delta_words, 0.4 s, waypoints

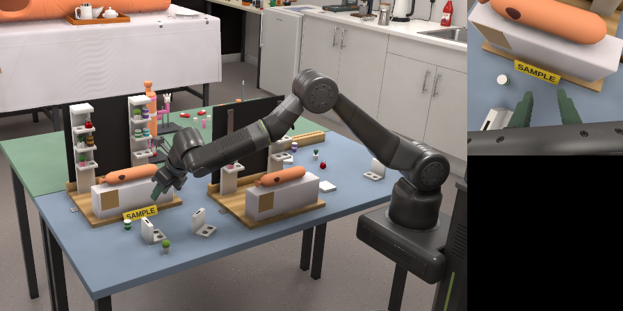R -198 746 1422, -42 85 33, 53 -6 84, 35. Base. Camera 1607, 1 40 92, 100 -3 0

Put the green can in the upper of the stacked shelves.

R left 79 down 50 near 50 tipnear 3 ccw 14 B500500500
